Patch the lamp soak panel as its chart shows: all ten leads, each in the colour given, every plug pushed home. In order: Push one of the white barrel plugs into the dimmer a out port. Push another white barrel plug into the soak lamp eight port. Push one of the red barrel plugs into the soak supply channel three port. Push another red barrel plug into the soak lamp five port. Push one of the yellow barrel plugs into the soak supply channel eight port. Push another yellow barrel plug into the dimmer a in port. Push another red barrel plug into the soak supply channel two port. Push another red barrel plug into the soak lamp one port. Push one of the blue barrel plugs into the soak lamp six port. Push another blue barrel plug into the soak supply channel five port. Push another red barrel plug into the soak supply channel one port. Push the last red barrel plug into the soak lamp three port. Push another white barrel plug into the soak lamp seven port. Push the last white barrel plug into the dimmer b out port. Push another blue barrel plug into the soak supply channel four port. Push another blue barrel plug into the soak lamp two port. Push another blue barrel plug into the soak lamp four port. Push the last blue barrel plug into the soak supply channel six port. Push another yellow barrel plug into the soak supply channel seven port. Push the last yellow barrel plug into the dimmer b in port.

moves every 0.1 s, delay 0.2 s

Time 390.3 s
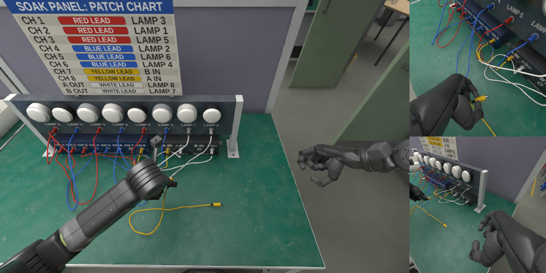C547 R569616317454586480469506595013t517527606i517567608m506544574r490540566l479539559e637556237 L471646326552581527585453475000t516465607i519445609m507455563r490457555l478458551e405621261 E500547

L459534470508510520500t504478486i505520485e467482466
L468538475507508516500e478487472
L476537480506506512500e487492478
L485531488504504507500e495497485
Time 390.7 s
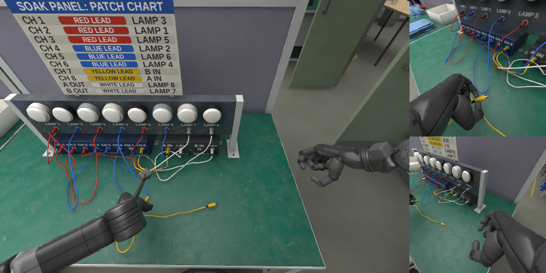C547 R569616317454586480469506595013t517527606i517567608m506544574r490540566l479539559e637556237 L448657312530590531589485457000t516465607i519445609m507455563r490457555l478458551e388613248 E500547

L491525493502502505500t503480488i504519486e500501491
L496518498t503484491i504515490m500499499e503503496
L498513500t502488494i502511493r500499499l500500499e503503498
L499507500t502489494e501502499
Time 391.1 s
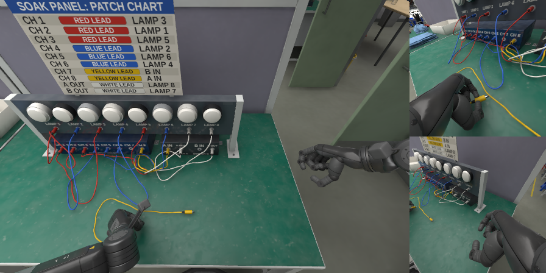C547 R569616317454586480469506595013t517527606i517567608m506544574r490540566l479539559e637556238 L441669307521591535587499451000t516465607i519445609m507455563r490457555l478458551e385611241 E500547

L499503500500500500500r499500500l501500500e500501500
Lm500500501r500500501l500500501
Lt503486493i499512492
Lt502488494i498511493
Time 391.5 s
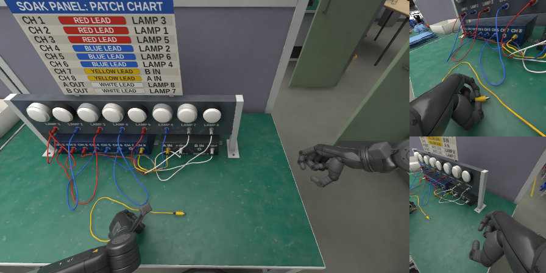C547 R569616317454586480469506595013t517527606i517567608m506544574r490540566l479539559e637556238 L440673306520591536587500451001t516466607i522446609m507454562r490456555l478458550e386612241 E500547

Lt501496498i500504498m500500499
Lt500501500i501500500m500500499r500500499l501500499
Lt500502500i500499500
Lt500502500i500498500
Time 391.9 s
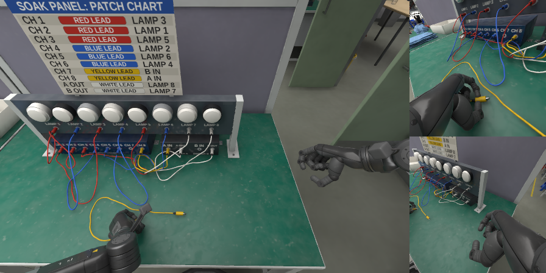C547 R569616317454586480469506595013t517527606i517567608m506544574r490540566l479539559e637556238 L440673306520591536587500451001t516466607i523446609m507454562r490456556l477458551e386612241 E500547

Lt500503500i500498499
Lt501506501i500492499m500501504r500502502l500501503
Lt501510501i498489499m500502507r500503504
Lt501510502i496492500m500501508r500502505l501502506
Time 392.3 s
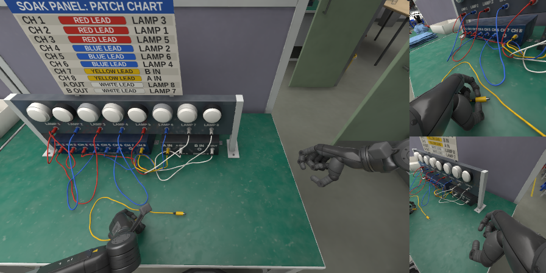C547 R569616317454586480469506595013t517527606i517567608m506544574r490540566l479539559e637556237 L440673306520591535587500451005t516468607i523443609m507454562r490456555l478458550e386612241 E500547

Lt501507500m499501507r500502505l501501503
L500499500t500503499i498500500m499500505r500501506l501502504
L500495501i498500500m500500503
L501489501t500496500m500500502r500499503l500501503
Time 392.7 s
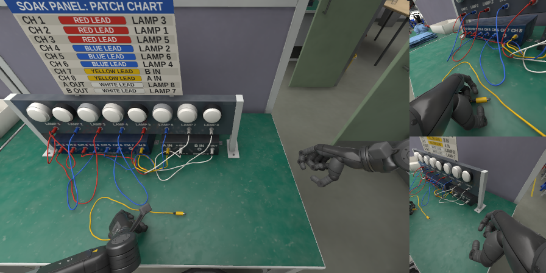C547 R569616317454586480469506595013t517527606i517567608m506544574r490540566l479539559e637556238 L440673306520591535587500451018t517477608i520433608m507456569r490459560l478460555e386612241 E500547

L502482500t500494500r500500502
L504477498r500500501
L508471496l500499501
L512469494e503502505
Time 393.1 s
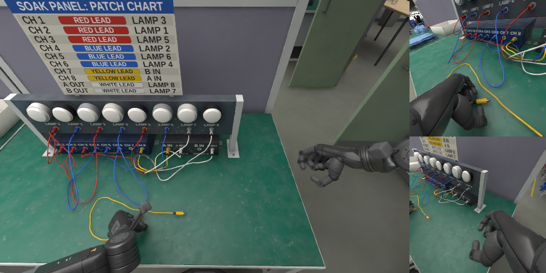C547 R569616317454586480469506595013t517527606i517567608m506544574r490540566l479539559e637556237 L441669306520591535587500451016t517476607i517433608m506457574r490460565l479462558e385612241 E500547

L513473493t500499500e505504506
L511479494e506504505
L506489497e504503503
L502495500e502502501
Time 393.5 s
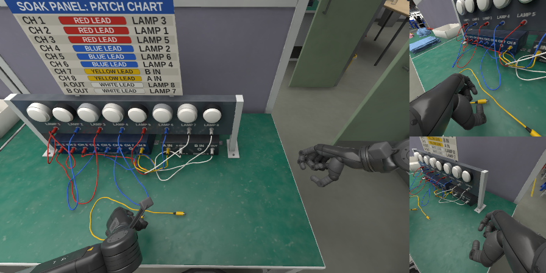C547 R569616317454586480469506595013t517527606i517567608m506544574r490540566l479539559e637556238 L445658303520591535587500451013t517473607i517433608m506457574r490460566l478461559e386612242 E500547

Le500501500
hold
hold
hold
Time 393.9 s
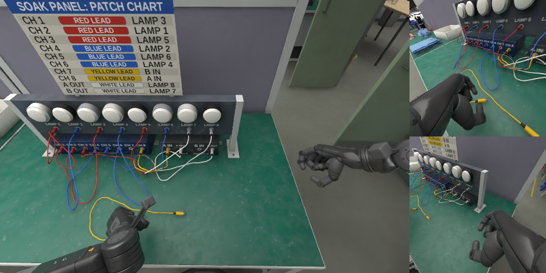C547 R569616317454586480469506595013t517527606i517567608m506544574r490540566l479539559e637556238 L447655302520591535587500451013t517472607i517433608m506457574r490460566l478461559e387613243 E500547

L499500501
hold
L499500502
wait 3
L496500501500509500500
L492500502500518500500
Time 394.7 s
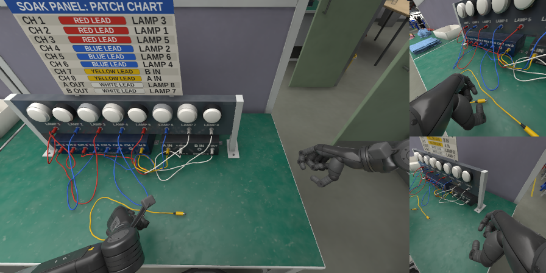C547 R569616317454586480469506595013t517527606i517567608m506544574r490540566l479539559e637556238 L447655303520591535587500451013t517472607i517433608m506457574r490460566l478461559e387613243 E500547

L489501502500523500500
L489503502500522499500
L492512501500516499500
L496521501500509500500
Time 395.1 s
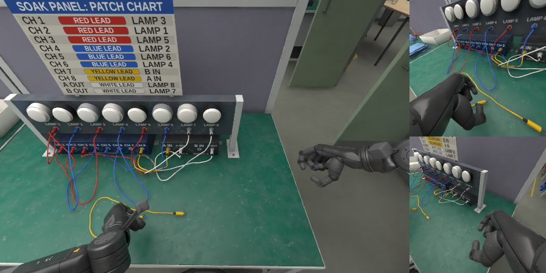C547 R569616317454586480469506595013t517527606i517567608m506544574r490540566l479539559e637556238 L445655303526591531576501435013t517472607i517433608m506457574r490460566l478461559e379604242 E500547

L499524500e501502499
L500519501
L500510501
hold
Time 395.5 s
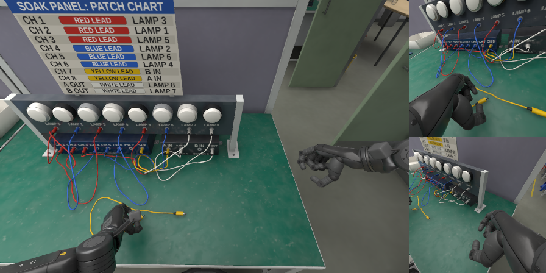C547 R570616317454586480469506595013t517527606i517567608m506544574r490540566l479539559e637556238 L443663303531591526565500424013t517472607i517433608m506457574r490460566l478461559e375599240 E500547

hold
hold
L496508504
L494517507
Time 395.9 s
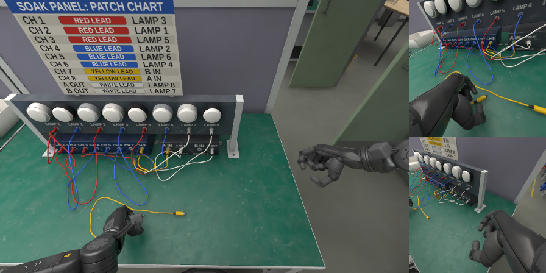C547 R569616317454586480469506595013t517527606i517567608m506544574r490540566l479539559e637556238 L443665303531591527565500424013t517472607i517433608m506457574r490460566l478461559e376600240 E500547

L494521507
L496517505500500499500
L498513502
L499509501
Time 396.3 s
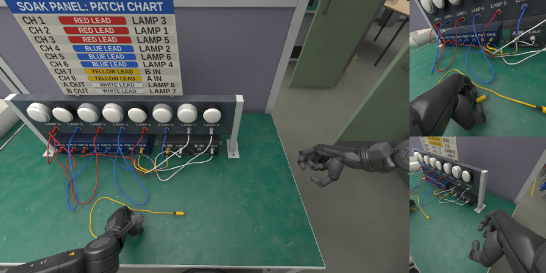C547 R569616317454586480469506595013t517527606i517567608m506544574r490540566l479539559e637556238 L441672305531591527565500424013t517472607i517433608m506457574r490460566l478461559e377601240 E500547

L500505500
hold
hold
Lt500498500i500503500
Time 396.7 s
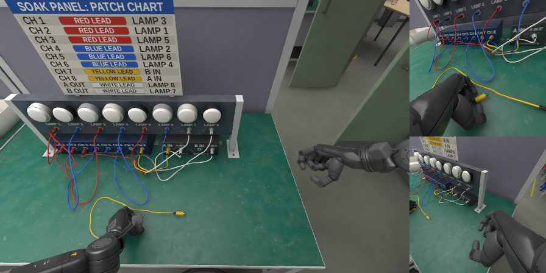C547 R569616317454586480469506595013t517527606i517567608m506544574r490540566l479539559e637556238 L441674306532591527565500424013t518472606i517433607m506457574r490460566l478461559e377602240 E500547

Lt500496500i501505500
hold
Li500504501
Lt499498501i500504501
Li500504501
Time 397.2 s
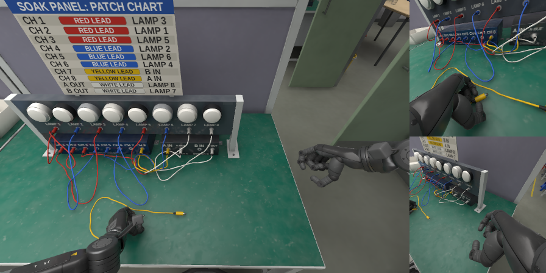C547 R569616317454586480469506595013t517527606i517567608m506544574r490540566l479539559e637556238 L441674306532591527565500424007t518469605i518437607m506457574r490460566l478461559e377602240 E500547

Lt499498501i500504501
Lt499497500i500505500
Lt499496500i500505500
Lt500497499i501503499
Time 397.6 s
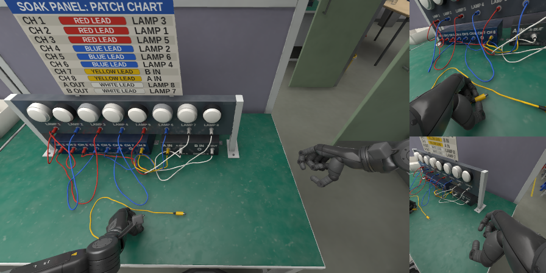C547 R569616317454586480469506595013t517527606i517567608m506544574r490540566l479539559e637556238 L441674306532591527565500424003t518467606i518442608m506457574r490460566l478461559e377602240 E500547

Lt501490495i502509494m500500498r500499498l501500498
Lt502483490i504516489m500500497r500500497
L499502500t502482490i504517489m500500497r500500497l501500497
L499498500t502482490i504518489m500500497r500500497
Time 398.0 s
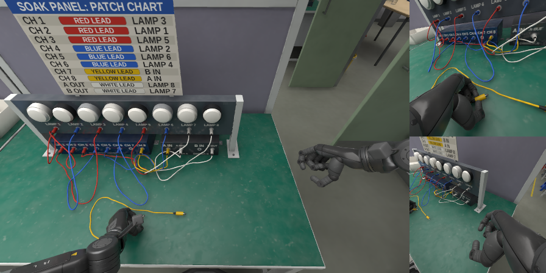C547 R569616317454586480469506595013t517527606i517567608m506544574r490540566l479539559e637556238 L441674306532591527565500424000t518465605i519443607m506457573r490460565l479461558e377602240 E500547

L498492500499499500500m500500497r500500497l500500498
L498483503t502483491i504516490m500500497r500500497l500500498
L497477506499497499500t501487493i502512492m500500497r500500497l500499498
L493470515498493498500t501492496i502508495m500500497l500499498e495490511
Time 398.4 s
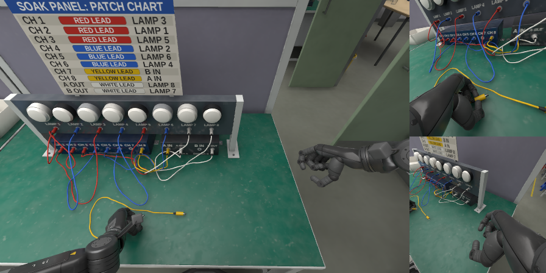C547 R569616317454586480469506595013t517527606i517567608m506544574r490540566l479539559e637556238 L441672306531591526565500424000t518465606i519444607m506457569r491460561l479461555e377602240 E500547

L489466524497488497500m500500497r500499497l500499498e496490516
L484468534495484494500t501491495i499509495m500500497l500499498e498492520
L482474540492480491500t502492496i500508496m500499498l500499498e501496522
L481484541490480487500t502490495i501509495m500499498r499499499
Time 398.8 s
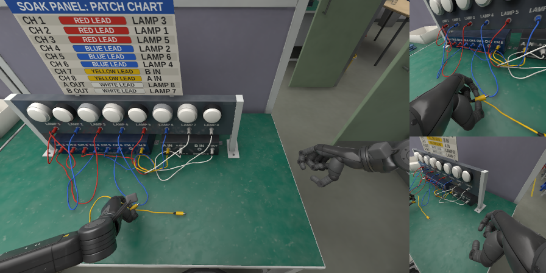C547 R569616317454586480469506595013t517527606i517567608m506544574r490540566l479539559e637556238 L438660313531591528574495433000t517465606i520444607m506456565r491459558l479459553e375598244 E500547

L482490539490481484500t502488494i502511494m500499499
L483496536491482482500t501491495i502509495r499499499
L484499533491484481500t501489494i502511493r500498499
L486502530492485479500t502486493i503513492
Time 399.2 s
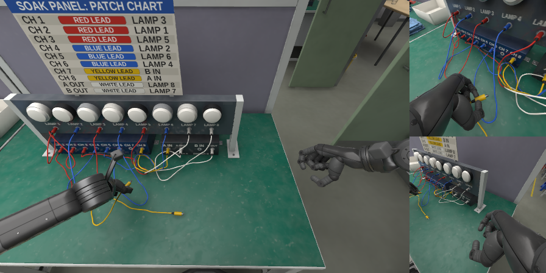C547 R569616317454586480469506595013t517527606i517567608m506544574r490540566l479539559e637556237 L431654329541588525586472457000t518465606i519444608m506455563r490458556l478459551e376596251 E500547

L487503528493486478500t502484491i501515490
L487505526494486477500t503483490i500516489
L487506526495487477500t504481488i503517488
L489508525496488476500
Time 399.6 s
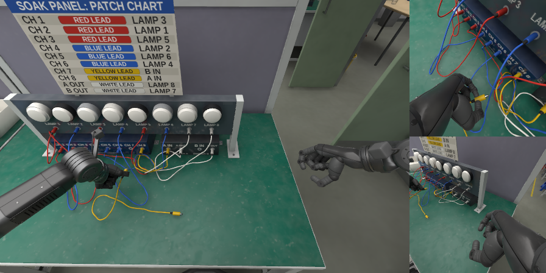C547 R569616317454586480469506595013t517527606i517567608m506544574r490540566l479539559e637556237 L427654340558577526582447478000t517465606i519444607m506455563r490457556l478458551e377597255 E500547

L490510526497489476500
L491514528498490479500
L492517529499492483500
L496517526500495489500t503480488i504519487
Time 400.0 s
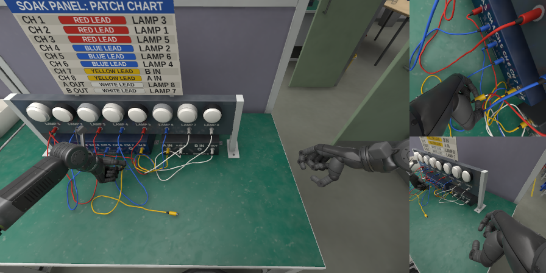C547 R570616317454586480469506595013t517527606i517567608m506544574r490540566l479539559e637556237 L423657351575556534561421494000t518464605i519444607m506455563r490457556l478458551e380600258 E500547

L498514519500497495500
L499507510
L500503503t502484491i503516490
Lt501488494i502512493m500499499r500499499l500499499
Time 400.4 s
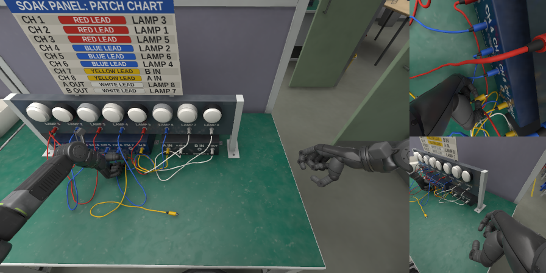C547 R570616317454586480469506595013t517527606i517567608m506544574r490540566l479539559e637556237 L421663362581543540546411500000t517464605i519444607m506455563r490457556l478458551e388605264 E500547

Lt501491496i502510495
hold
L499499500r499500500
hold
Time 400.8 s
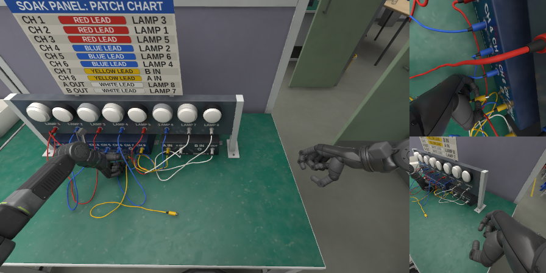C547 R569616317454586480469506595013t517527606i517567608m506544574r490540566l479539559e637556237 L421664362581543540547412500001t516465606i521444608m506454562r490456555l478458550e389606265 E500547

L499498499
L499499499
Le498497500
hold
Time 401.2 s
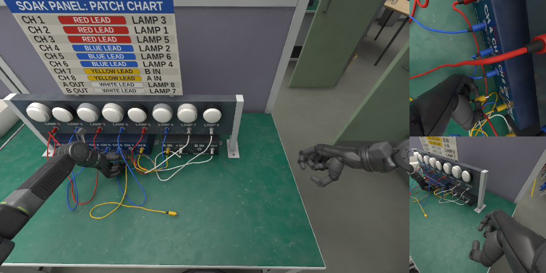C547 R569616317454586480469506595013t517527606i517567608m506544574r490540566l479539559e637556237 L421663362581543540547412500001t516465606i521444608m506454562r489456555l478458550e389606265 E500547

L499499500
L499500504496501499500
L499501513489503500500
L500500517488503500500
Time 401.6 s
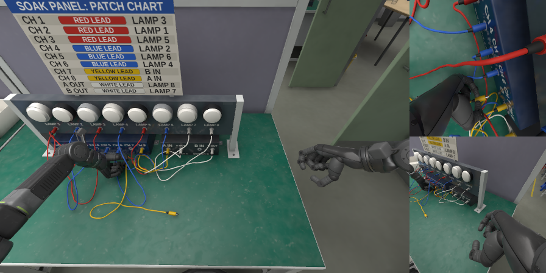C547 R569616317454586480469506595013t517527606i517567608m506544574r490540566l479539559e637556237 L421664362581543540547412500001t516465606i521444608m506454562r489456555l478458550e388605265 E500547

L501498516493502500500t502489494i500511494m500501501r500500501l500501501
L500498511t503487493i501512493
L500498508t503485492i501514491
L500498505t503483490i503516489l501500500
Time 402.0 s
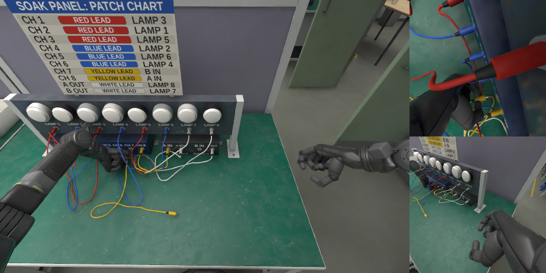C547 R569616317454586480469506595013t517527606i517567608m506544574r490540566l479539559e637556237 L421664367582547531547412510000t516465606i520444608m506455562r489456556l478458551e394603276 E500547

Lt503481489i504518488
Lt503479487i504519486
hold
hold
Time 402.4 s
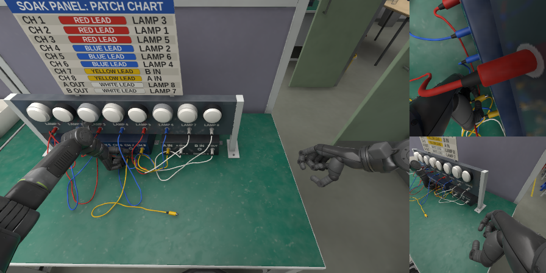C547 R570616317454586480469506595013t517527606i517567608m506544574r490540566l479539559e637556237 L420664369582547532547412510000t517465606i519444608m506455563r490456556l478458551e396602279 E500547

hold
hold
L503496504
L504494506
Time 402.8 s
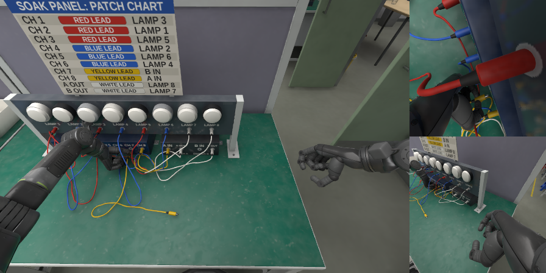C547 R570616317454586480469506595013t517527606i517567608m506544574r490540566l479539559e637556237 L420664369582547532547412510000t517464606i519444608m506455563r490456556l478458551e396602279 E500547

L504494506
L502495505
L501496505501499500500
L501497505502497501500
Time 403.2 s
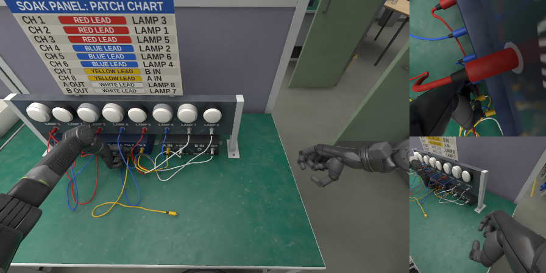C547 R570616317454586480469506595013t517527606i517567608m506544574r490540566l479539559e637556237 L421663370582547532547412510000t516464606i519444608m506455563r490456556l478458551e397602280 E500547

L500497505504495501500
L500497505504495501500
L500497505503497501500
hold
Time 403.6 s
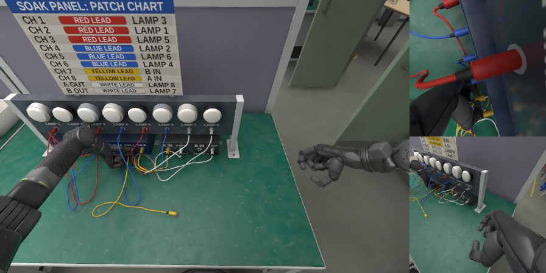C547 R569616317454586480469506595013t517527606i517567608m506544574r490540566l479539559e637556237 L421663372580547537546412511000t515464606i519444608m506455563r490456556l478458551e397603279 E500547

hold
L500495505500498500500
L499494506499496501500
L499494507
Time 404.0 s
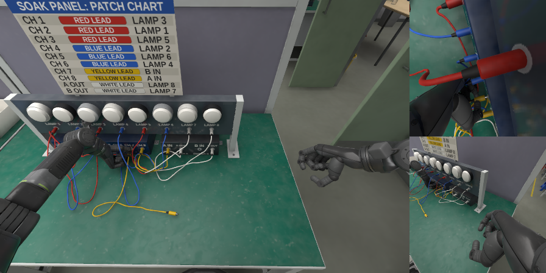C547 R569616317454586480469506595013t517527606i517567608m506544574r490540566l479539559e637556237 L421664372579547540547412511000t515464606i519444608m506455563r490456556l478458551e396603278 E500547

L500494509
L501495510501500500500
L500494511
L500494512
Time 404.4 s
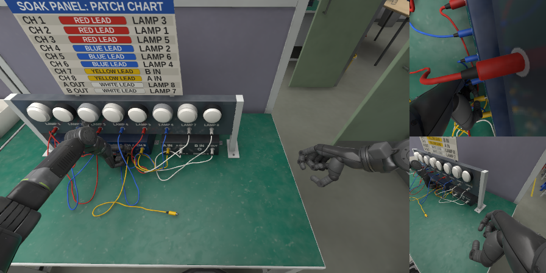C547 R569616317454586480469506595013t517527606i517567608m506544574r490540566l479539559e637556238 L421663373577548541547413514000t514464606i519444608m506455563r490456556l478458551e397603279 E500547

L501494513
hold
L501494511
L501494509
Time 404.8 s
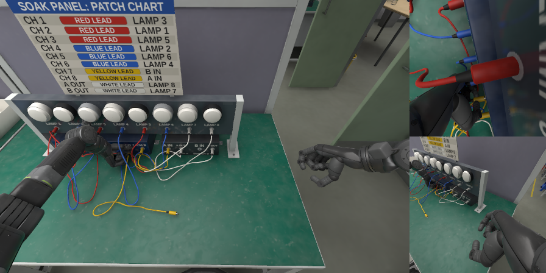C547 R570616317454586480469506595013t517527606i517567608m506544574r490540566l479539559e637556238 L421663375577548542546413515000t513464606i519444608m506455563r490456556l478458551e398603281 E500547

hold
L501494508
L501496504t506486492i503513491m500500503r500501501l500501501
L501498501t505498498i500501497m500501506r500502506l501501503
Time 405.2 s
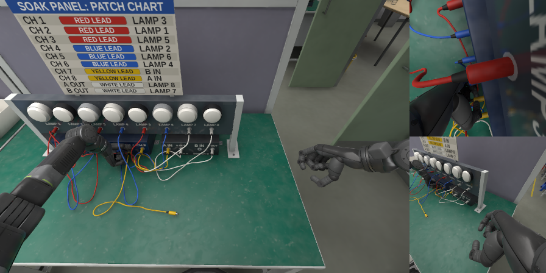C547 R569616317454586480469506595013t517527606i517567608m506544574r490540566l479539559e637556238 L421663375577548542546413515000t513464606i519444608m506455563r490456556l478458551e398602281 E500547

L501498500t504507501i499491500m500501510l501503506
L500498499t503508501i499490500r500501504l501502507
L500498490t502509502i499490501m500500505r500500502
L500496477t500504500i499494500r500500502
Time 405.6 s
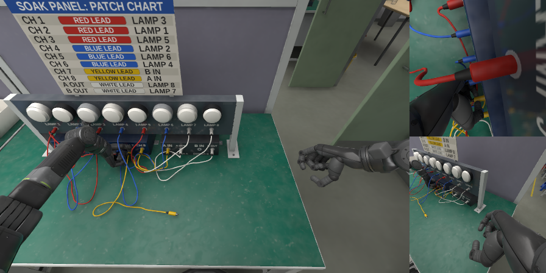C547 R569616317454586480469506595013t517527606i517567608m506544574r490540566l479539559e637556237 L421663374577548542546413514005t517467606i518438607m506457571r490458561l479461556e397603279 E500547

L499489463500500502500m500500501r500500502
L500480455499502504500i500501500r500500502e465490461
L508472456499510508500i500503500
L516468464499519512500r500501501
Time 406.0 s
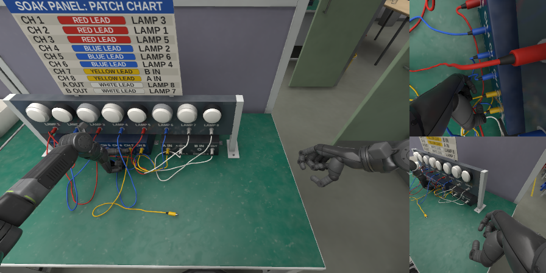C547 R569616316454586480469506595013t517527606i517567608m506544574r490540566l479539559e637556237 L421660363576549542548414514015t517473606i517430608m506457574r490459564l479461559e391604270 E500547

L521468472500524514500r500501501
L523471477501526514500
L523477479502526514500t500499500
L523481479504526513500
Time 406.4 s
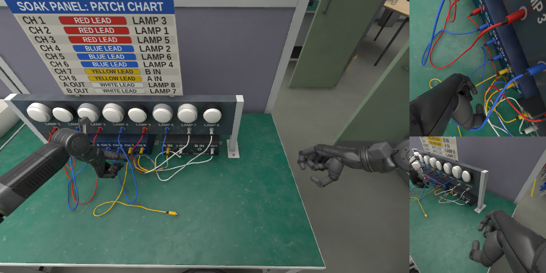C547 R570616317454586480469506595013t517527606i517567608m506544574r490540566l479539559e637556237 L427649349575562523564423500013t517473606i517433608m506457574r490459565l479461559e381597263 E500547

L522485479506526512500
L522488479507526511500
L523491480508525511500
L522494480508525510500
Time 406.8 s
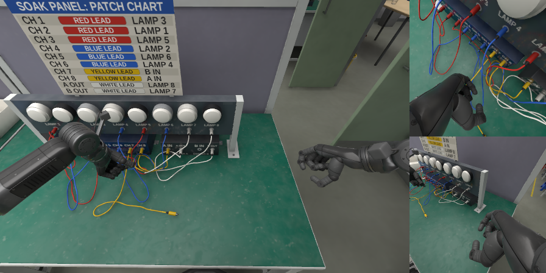C547 R569616317454586480469506595013t517527606i517567608m506544574r490540566l479539559e637556237 L436642339566575502572437470013t517472606i517433608m506457574r490460565l479461559e379593264 E500547

L522497480509525509500
L522500480511525508500
L522502480512525506500
L522504480512526505500e495498493
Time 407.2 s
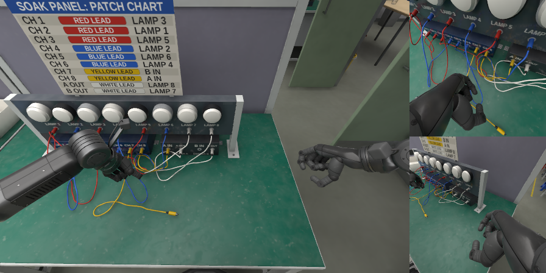C547 R569616317454586480469506595013t517527606i517567608m506544574r490540566l479539559e637556237 L445641331553584490563453438013t517472606i517433608m506457574r490460565l479461559e378593264 E500547

L522506480512526504500
L522508480512525503500
L522511480513526501500
L521514481513525500500
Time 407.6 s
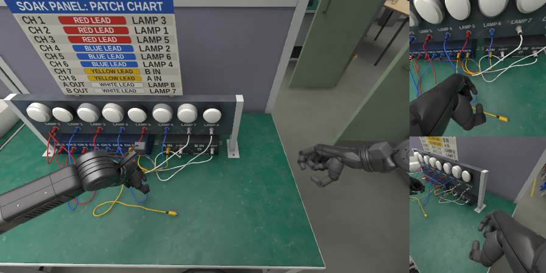C547 R569616317454586480469506595013t517527606i517567608m506544574r490540566l479539559e637556237 L454643323542590488538470412013t517472606i517433608m506457574r490460565l479461559e377592262 E500547

L521519481513525499500
L521523481513525498500
L518529483511523497500
L516534485509520496500
